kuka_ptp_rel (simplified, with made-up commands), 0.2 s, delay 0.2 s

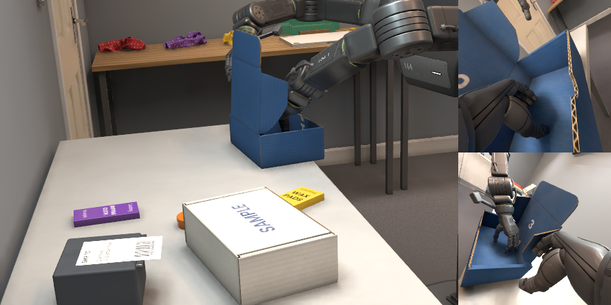R joints 106 74 -105 112 119 -42 -23, 489 -217 944, 5 27 -96, 62 75 24, 51, tips 12 7 104, 17 69 105, 3 72 105, -10 73 102, -23 72 91. L joints 100 20 -118 104 56 -29 54, 492 -68 819, 6 -9 -99, -57 81 -11, 48, tips 12 -10 105, 17 -70 105, 3 -70 105, -11 -70 102, -23 -72 91. Torso joints 610. Base. Camera 1041 1357 1270, -28 -91 -29, -95 31 -7

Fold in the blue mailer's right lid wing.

R: PTP_REL {A1 -0.67, A2 -2.39, A3 -0.09, A4 4.52, A5 -23.61, A6 -0.73, A7 27.12}
R: GRIP(54.0)
L: GRIP(50.3)
L: SET_thumb({thumb_x 1.1, thumb_y 0.8, thumb_z -0.6})
